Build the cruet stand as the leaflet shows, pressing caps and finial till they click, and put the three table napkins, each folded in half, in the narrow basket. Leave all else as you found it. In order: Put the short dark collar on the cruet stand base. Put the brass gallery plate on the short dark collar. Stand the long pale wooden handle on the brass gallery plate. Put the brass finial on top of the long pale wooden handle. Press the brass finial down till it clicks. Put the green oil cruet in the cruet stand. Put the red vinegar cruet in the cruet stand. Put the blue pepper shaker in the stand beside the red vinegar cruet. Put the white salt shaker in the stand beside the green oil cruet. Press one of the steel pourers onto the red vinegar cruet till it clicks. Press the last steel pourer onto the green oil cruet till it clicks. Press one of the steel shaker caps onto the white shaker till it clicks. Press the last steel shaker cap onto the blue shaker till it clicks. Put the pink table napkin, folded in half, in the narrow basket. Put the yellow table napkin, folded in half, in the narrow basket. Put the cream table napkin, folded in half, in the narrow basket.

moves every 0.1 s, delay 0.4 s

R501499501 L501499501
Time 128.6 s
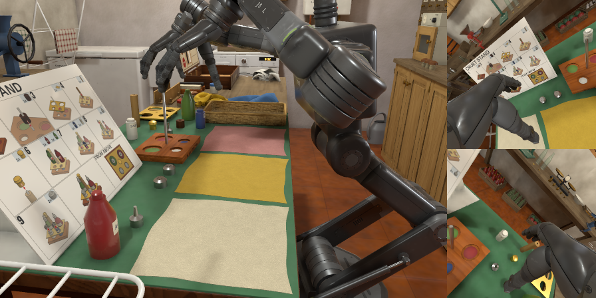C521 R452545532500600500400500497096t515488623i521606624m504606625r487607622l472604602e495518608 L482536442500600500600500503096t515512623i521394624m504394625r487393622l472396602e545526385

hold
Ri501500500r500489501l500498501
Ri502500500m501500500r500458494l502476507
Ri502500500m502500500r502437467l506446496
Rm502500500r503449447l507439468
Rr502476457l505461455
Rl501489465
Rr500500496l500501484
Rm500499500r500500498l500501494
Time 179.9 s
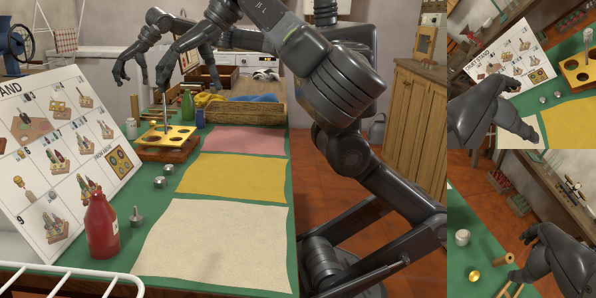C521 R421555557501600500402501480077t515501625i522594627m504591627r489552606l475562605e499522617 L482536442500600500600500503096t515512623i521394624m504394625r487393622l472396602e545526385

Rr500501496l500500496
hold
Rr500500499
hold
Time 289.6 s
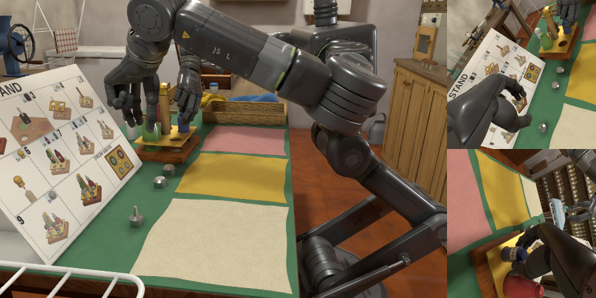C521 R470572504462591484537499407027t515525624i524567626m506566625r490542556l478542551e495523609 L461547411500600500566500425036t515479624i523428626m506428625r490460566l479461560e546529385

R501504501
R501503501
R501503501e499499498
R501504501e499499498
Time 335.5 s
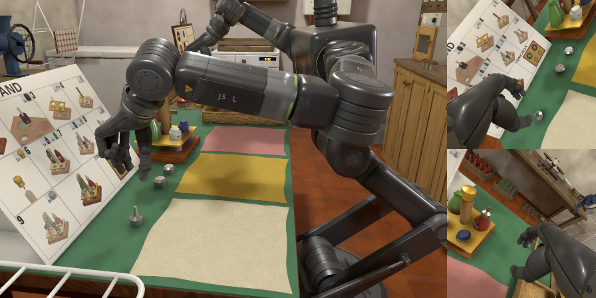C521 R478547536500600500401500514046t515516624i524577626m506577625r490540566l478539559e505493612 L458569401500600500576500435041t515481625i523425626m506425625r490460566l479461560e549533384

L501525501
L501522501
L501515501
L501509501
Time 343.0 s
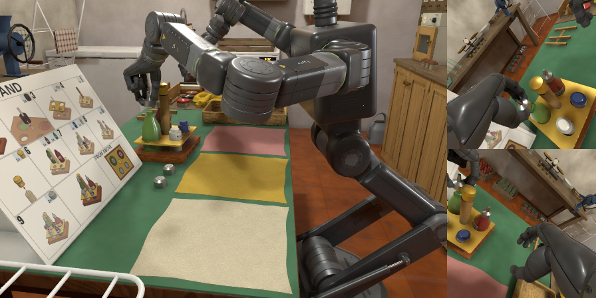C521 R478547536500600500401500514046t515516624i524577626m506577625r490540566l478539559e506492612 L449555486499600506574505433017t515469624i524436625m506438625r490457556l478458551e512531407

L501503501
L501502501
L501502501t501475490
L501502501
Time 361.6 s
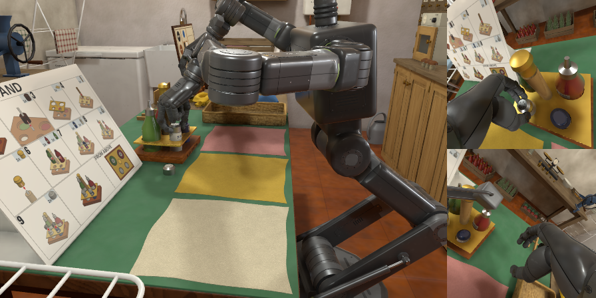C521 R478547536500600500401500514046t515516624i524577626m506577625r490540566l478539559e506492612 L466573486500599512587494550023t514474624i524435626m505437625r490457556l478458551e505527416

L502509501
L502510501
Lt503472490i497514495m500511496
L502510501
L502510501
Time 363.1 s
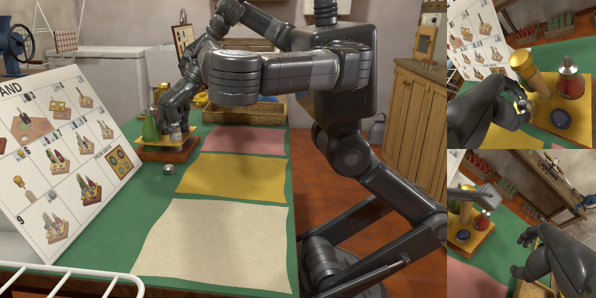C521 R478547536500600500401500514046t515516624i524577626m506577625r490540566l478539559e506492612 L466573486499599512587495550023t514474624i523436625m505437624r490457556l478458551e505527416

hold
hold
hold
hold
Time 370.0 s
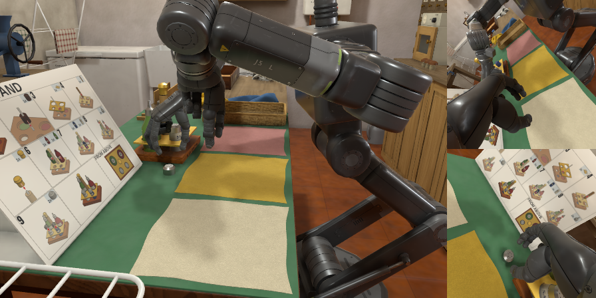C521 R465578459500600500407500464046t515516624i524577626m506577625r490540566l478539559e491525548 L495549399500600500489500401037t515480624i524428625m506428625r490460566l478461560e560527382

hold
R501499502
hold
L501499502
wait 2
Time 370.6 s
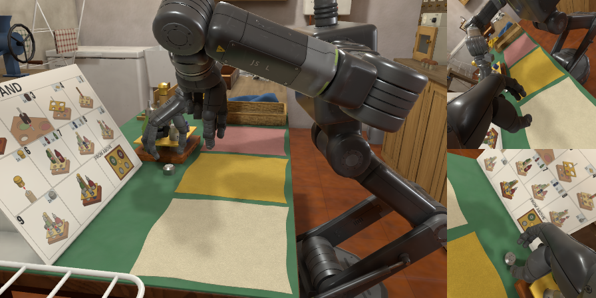C521 R464580458500600500407500463046t515516624i524577626m506577625r490540566l478539559e491527547 L495550398501600500485500401037t515480624i524428625m506428625r490460566l478461560e558527382

hold
R501501501
R501503501
R501507501
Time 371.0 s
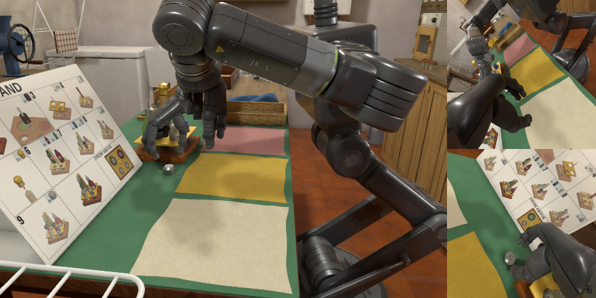C521 R464580458500600500407500463046t515516624i524577626m506577625r490540566l478539559e491527547 L495550398501600500485500401037t515480624i524428625m506428625r490460566l478461560e558527382

R501510501499500500500t500501500m500499500e501513499
R501513501e501516500
R500514502499500500500i500499500e501517500
R500513502498500500500
R501511501
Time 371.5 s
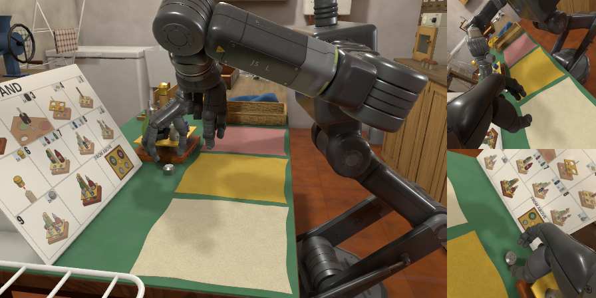C521 R464582458500600500407500463046t515516624i524577626m506577625r490540566l478539559e491528547 L495550398501600500485500401037t515480624i524428625m506428625r490460566l478461560e558527382

R501508501
R501505501
hold
hold
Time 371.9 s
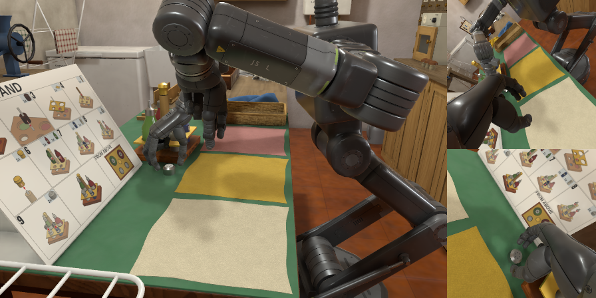C521 R464588458501600498407500463044t515517624i524576626m506576625r490540566l478539559e491535548 L495550398501600500485500401037t515480624i524428625m506428625r490460566l478461560e558526382

R501499501
hold
Rt500503500i500496500m500497500
Rt500505500i500494500m500495500
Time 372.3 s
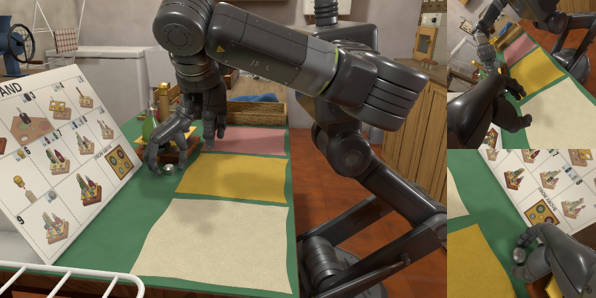C521 R464591458501600497407500463044t515517624i524576626m506576625r490540566l478539559e491537549 L495550398501600500485500401037t515480624i524428625m506428625r490460566l478461560e558526382

Rt500505500i500494500m500495500
Rt500505500i500493500m500495500
Rt500504500i500493500m500495500
Rt500504500i500493500m500495500
Rt500500499i500498500m500495500
Rm500495500
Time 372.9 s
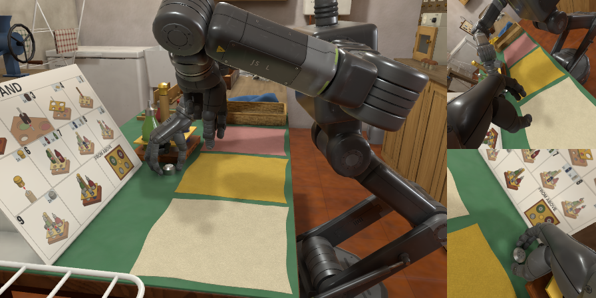C521 R464591458501600497407500463034t515522625i524570626m506571625r490540566l478539559e491537549 L495550398501600500485500401037t515480624i524428625m506428625r490460566l478461560e558526382

Rm500495500
Rt501507499i499494498m500498499
Rt502519496i498489497m500494497r500501498l501501498
Rt502527493i498486496m500491495r500500497
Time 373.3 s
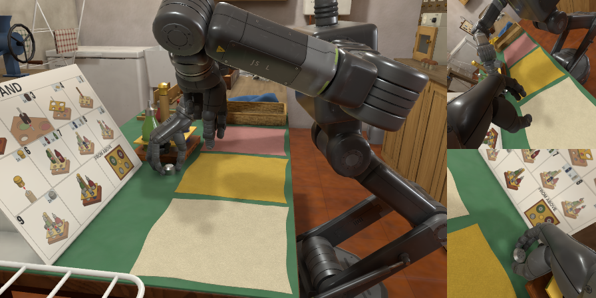C521 R464591458501600497407499463028t515523624i524565626m506566626r490540566l478539559e491537549 L495550398501600500485500401037t515480624i524428625m506428625r490460566l478461560e558526382

Rm500490496l501501497
Rm500490496r500500497
Rt502525492i498486495m499489495r500500497l500500498
Rt503525492r500500497l500500498
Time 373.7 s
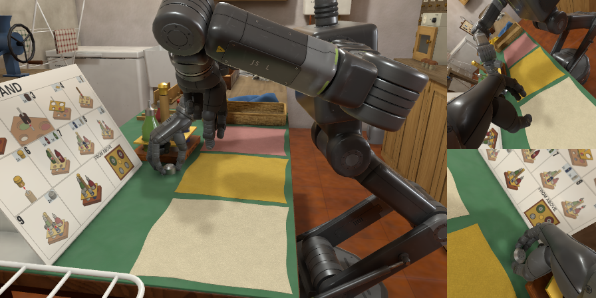C521 R464591458501600497407499463024t515524624i524563625m506564625r490540565l479539558e491537549 L495550398501600500485500401037t515480624i524428625m506428625r490460566l478461560e558526382

hold
Rt503526491m500488495r500501497l500501498
Rt503527491i497486495l500501498
Rr500501497l500501498
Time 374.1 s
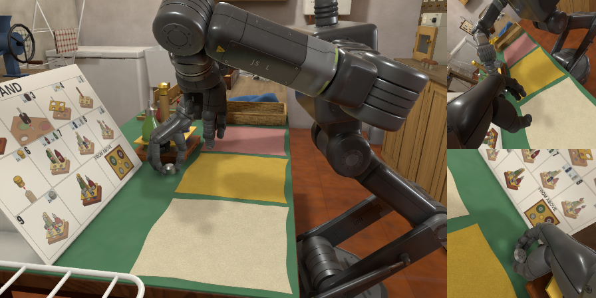C521 R464591458501600497407499463023t514525624i525562626m506564625r490540561l479540555e491537549 L495550398501600500485500401037t515480624i524428625m506428625r490460566l478461560e558526382

Rm499487495l500501498
R501498501
R501494501t504527491r499501499
R502489501
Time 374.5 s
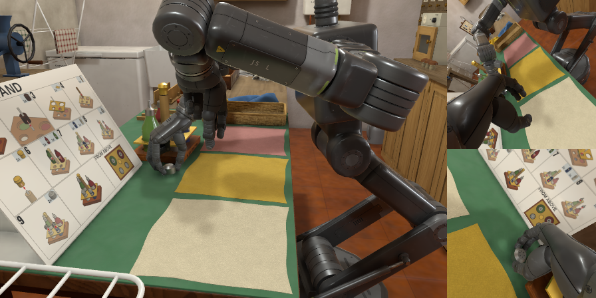C521 R464591458501600497407499463022t514526624i525562625m507564625r490541558l479541553e491537549 L495550398501600500485500401037t515480624i524428625m506428625r490460566l478461560e558526382

R503483502
R505477503500501499500
R507472505500502499500
R509470507499503500500
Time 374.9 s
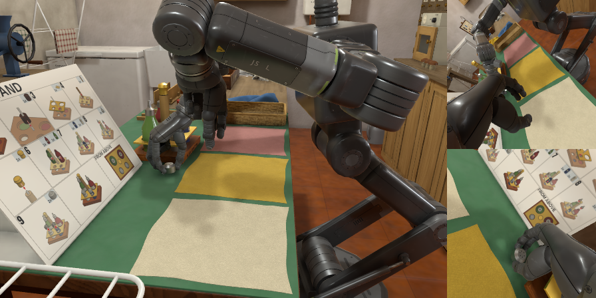C521 R464590458500600497407499463022t515526624i525562625m506564625r490542556l478542551e491536549 L495550398501600500485500401037t515480624i524428625m506428625r490460566l478461560e558526382

R511471510499505500500e498483504
R511471513500506499500e499482504
R511473514500507499500e499484504
R512475514500508500500e500480504
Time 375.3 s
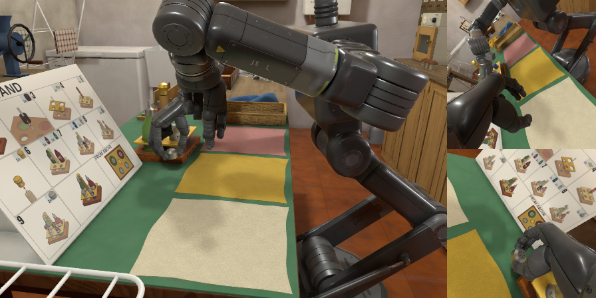C521 R466581459501600497406500465022t515526624i525562625m506564625r490542556l478542551e491532550 L495550398501600500485500401037t515480624i524428625m506428625r490460566l478461560e558526382

R511481516500510500500e501476503
R510484517500512500500e502479502
R509489518501514499500e502487500
R508491518501515499500e502487501
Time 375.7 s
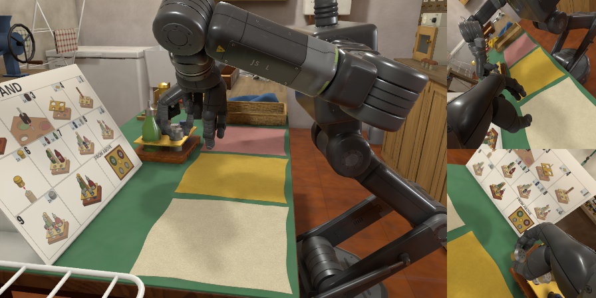C521 R471568465501600496403500474022t515526624i525562625m506564625r490542556l478542551e490525553 L495550398501600500485500401037t515480624i524428625m506428625r490460566l478461560e558526382

R508492519500515500500e503482501
R508492519500515500500e503484501
R509492519501515500500e504484499
R509493519501515500500e505481500
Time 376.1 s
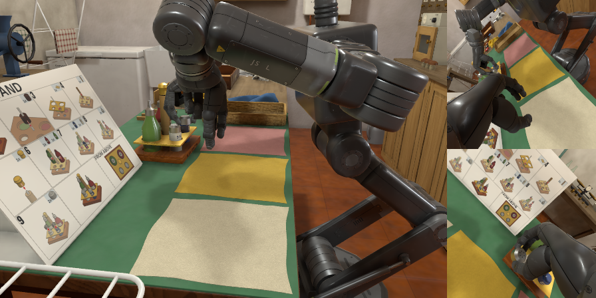C521 R475562472501600496400501493022t515526624i525562625m506564625r490542556l478542551e490517555 L495550398501600500485500401037t515480624i524428625m506428625r490460566l478461560e558526382

R508493518500515500500e504485500
R506493517500515499500e504486501
R503496517501515499500e505485498
R501497517502515500500e504489498
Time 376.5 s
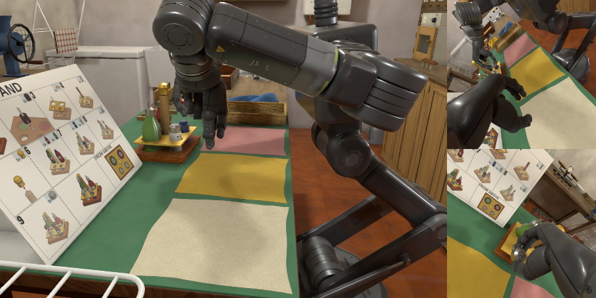C521 R478560480500600496401500516022t515526624i525562625m506564625r490542556l478542551e491510556 L495550398501600500485500401037t515480624i524428625m506428625r490460566l478461560e558526382

R499500515502515500500e501498497
R496501514502515499500e500502497
R495502514502515499500e500502496
R495502514501515500500
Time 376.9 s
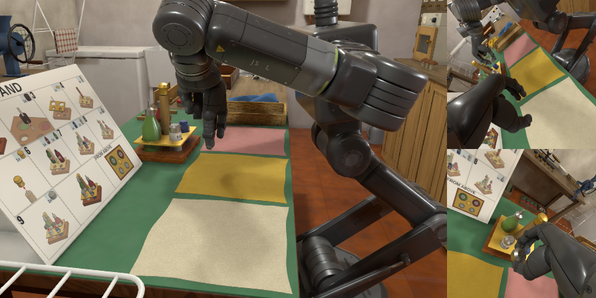C521 R479558487499600497408500538022t515526624i525562625m506564625r490542556l478542551e493502557 L495550398501600500485500401037t515480624i524428625m506428625r490460566l478461560e558526382

R495502515501515500500i496485495r500501499
R495502515502515500500
R495502514502515500500
R495503514502514499500
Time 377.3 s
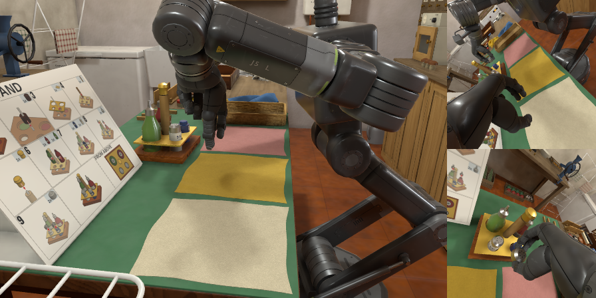C521 R478558492500600499417500556022t515526624i525562625m506564625r490542556l478542551e493502557 L495550398501600500485500401037t515480624i524428625m506428625r490460566l478461560e558526382

R494505513501513499500
R493507512501512500500e499504500
R491511510501509500500e499505498
R491513507501505500500e498508498
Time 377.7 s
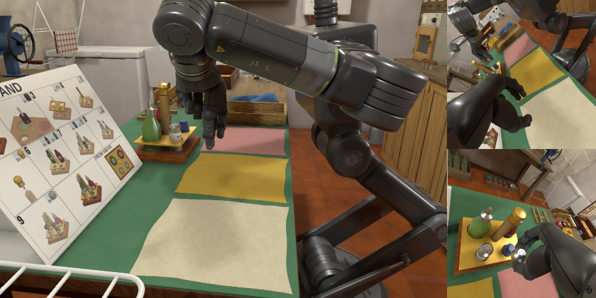C521 R475560499500600502434499575023t515526624i523563626m506564625r490543556l478542551e493504557 L495550398501600500485500401037t515480624i524428625m506428625r490460566l478461560e558526382

R493511504e498507498 Le501498500
R496507502e499505498
R498503502e500502498
hold
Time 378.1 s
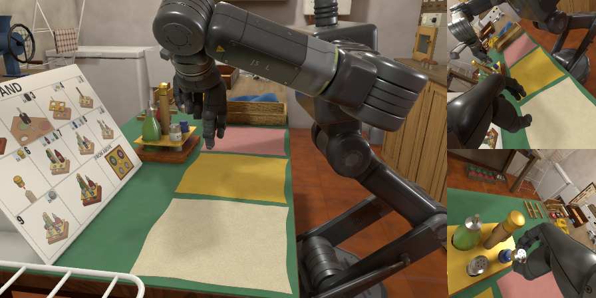C521 R471564503501600503447498585023t515526624i523563626m506564625r490543556l478542551e492506558 L495550398501600500485500401037t515480624i524428625m506428625r490460566l478461560e558526382

R501499501t502527491m500488495
hold
hold
hold
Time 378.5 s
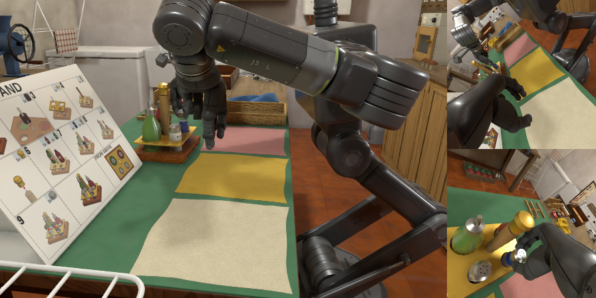C521 R469567504501600504447497585023t515526624i523563626m506564625r490543556l478542551e491509558 L495550398501600500485500401037t515480624i524428625m506428625r490460566l478461560e558526382

R501499501
R502501501499500501500
R502503501499501502500
R501503501
R501503501500500501500
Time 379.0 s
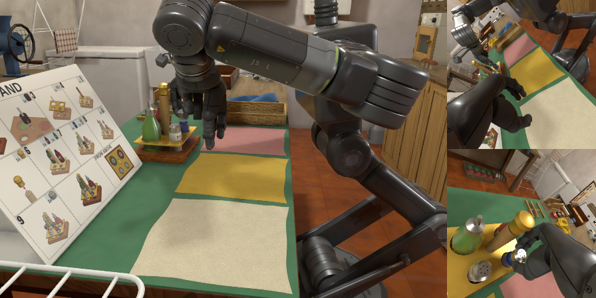C521 R469568504501600504447498585023t515526624i523562626m506564625r490543556l478542551e491509558 L495550398501600500485500401037t515480624i524428625m506428625r490460566l478461560e559526382

R501502501
R501501501
R501501501
R501502501
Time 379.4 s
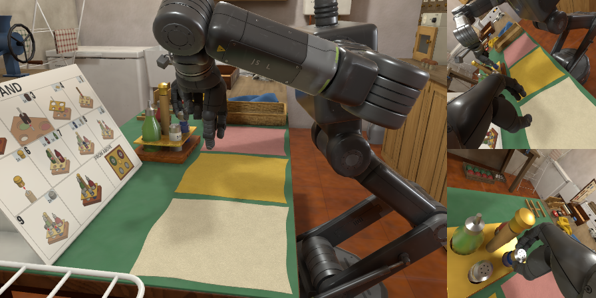C521 R469569504499600503448497585023t515526624i523562626m506564625r490543556l478542551e491509558 L495550398501600500485500401037t515480624i524428625m506428625r490460566l478461560e559526382

R501502501
R501502501
R502502501
R502502501
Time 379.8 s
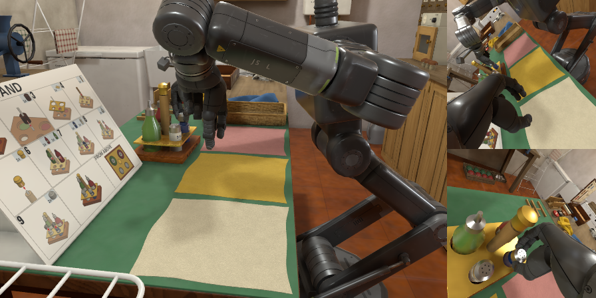C521 R469570504499600503448497585023t515526624i523562626m506564625r490543556l478542551e491510558 L495550398501600500485500401037t515480624i524428625m506428625r490460566l478461560e559526382

R501502501
R501501501
R501501501
R501502501
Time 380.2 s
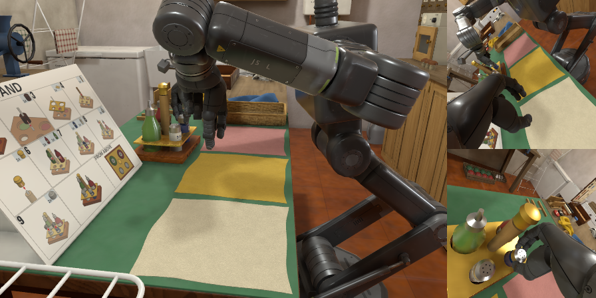C521 R469572504499600503448497585023t515526624i523562626m506564625r490543556l478542551e491511558 L495550398501600500485500401037t515480624i524428625m506428625r490460566l478461560e559526382

R501502501t501527491
R501502501
R501503501
R501499501
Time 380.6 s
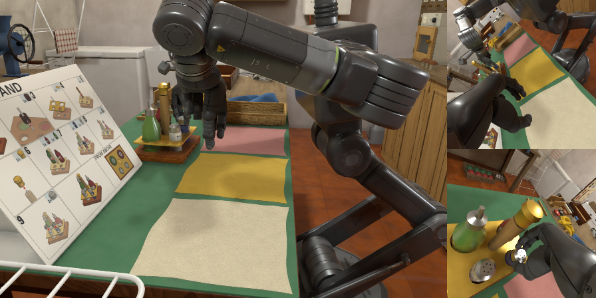C521 R469573504499600503448497585023t515526624i523562626m506564625r490543556l478542551e491511558 L495550398501600500485500401037t515480624i524428625m506428625r490460566l478461560e559526382

hold
hold
hold
hold
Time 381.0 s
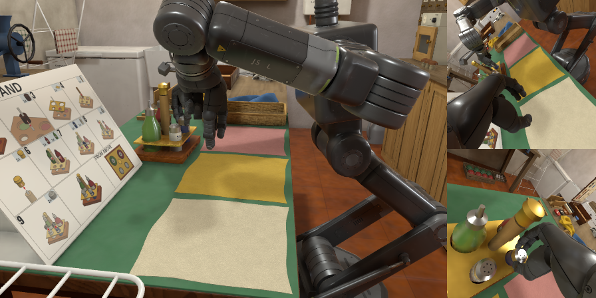C521 R469573504499600503448497585022t514526624i523562626m506564625r490543556l478542551e490512557 L495550398501600500485500401037t515480624i524428625m506428625r490460566l478461560e558526382

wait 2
R501501501t504527491
R501502501
R501503501
R501504501
R501505501
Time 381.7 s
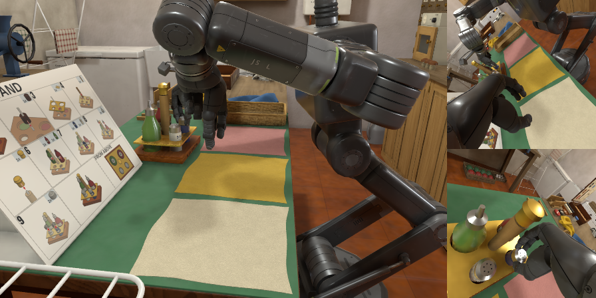C521 R469573504499600503448497585022t513526624i523562626m506564625r490543556l478542551e490512557 L495550398501600500485500401037t515480624i524428625m506428625r490460566l478461560e558526382

R501506501
R501507501
R501508501
R501509500
R501510500
R501511501
